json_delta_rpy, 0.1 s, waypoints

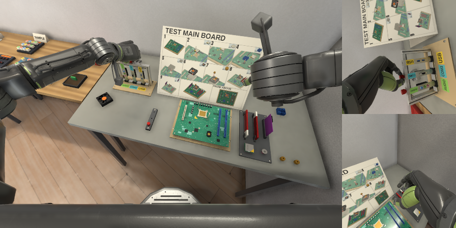R 420 -245 273, 56 9 -83, 24 -97 5, 19, tips 15 23 125, 15 70 125, 6 44 74, -10 40 66, -21 39 60. L 683 187 150, 63 32 -71, -45 89 1, 0, tips 17 -37 124, 18 -60 126, 6 -45 62, -10 -43 56, -22 -42 50. Base. Head 0 56. Camera 95 0 586, 56 0 -83, 0 -100 0

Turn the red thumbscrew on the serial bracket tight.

{"right": {"position": {"x": 0.4, "y": -0.6, "z": 0.0}, "rotation": {"roll": 0.1, "pitch": -0.4, "yaw": 0.0}, "thumb": {"thumb_x": 0.4, "thumb_y": -0.3, "thumb_z": 0.1}, "index": {"index_x": -1.0, "index_y": -0.5, "index_z": -0.1}, "middle": {"middle_x": -0.3, "middle_y": 0.3, "middle_z": -0.8}, "ring": {"ring_x": 0.0, "ring_y": -0.1, "ring_z": 0.0}, "little": {"little_x": 0.3, "little_y": -0.2, "little_z": -1.5}}, "left": {"rotation": {"roll": -0.1, "pitch": 0.0, "yaw": -6.5}, "thumb": {"thumb_x": -0.6, "thumb_y": -22.5, "thumb_z": -9.0}, "index": {"index_x": 3.3, "index_y": 26.5, "index_z": -12.0}, "middle": {"middle_x": 0.0, "middle_y": 0.0, "middle_z": 0.3}, "ring": {"ring_x": -0.1, "ring_y": 0.3, "ring_z": 0.2}, "little": {"little_x": 0.5, "little_y": 0.2, "little_z": 0.1}}, "base": {"forward": -0.1, "left": 0.0, "turn_left": 0.0}, "head": {"pan": -0.2, "tilt": -0.2}}
